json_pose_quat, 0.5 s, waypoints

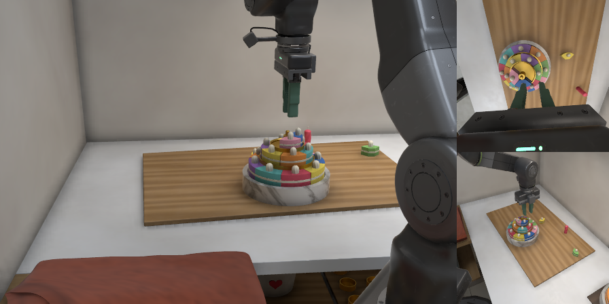R 476 -324 176, 0 0 -100, 72 -69 0, 26. Base. Camera -46 599 462, 56 -76 -34, -80 -59 0
{"arm": {"position": [0.476, -0.324, 0.176], "rotation": [0.000, -0.920, -0.391, -0.002], "gripper": 0.026}, "base": [0.000, 0.000, 0.000]}

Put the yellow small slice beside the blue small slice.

{"arm": {"position": [0.598, -0.380, 0.076], "rotation": [-0.001, -0.922, -0.388, 0.001]}}
